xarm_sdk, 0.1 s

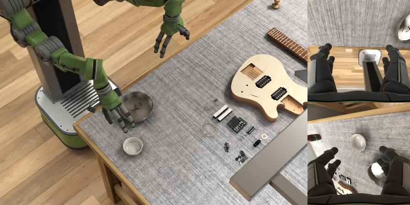R 695 -149 128, 50 0 -86, -86 0 -50, 100, tips 18 -58 146, 18 58 147, -18 58 147, -18 -58 147. L 570 238 193, 0 0 -100, 0 -100 0, 126, tips 18 74 147, 18 -74 147, -18 -74 147, -18 74 147. Camera 1434 -592 1523, -43 36 -83, 66 75 -2
right.set_servo_cartesian([695.0, -149.2, 128.4, -149.9, 0.2, -90.2])
right.set_gripper_position(673)
right.move_thumb(18.4, -57.8, 146.1)
right.move_index(18.4, 58.0, 146.6)
right.move_middle(-18.4, 58.0, 146.6)
right.move_ring(-18.4, -58.2, 146.6)
left.set_servo_cartesian([569.8, 237.8, 192.6, -180.0, -0.2, 0.0])
left.set_gripper_position(850)
left.move_thumb(18.4, 74.0, 146.6)
left.move_index(18.4, -74.1, 146.5)
left.move_middle(-18.4, -74.1, 146.5)
left.move_ring(-18.4, 74.1, 146.5)

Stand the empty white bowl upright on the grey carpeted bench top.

finish()
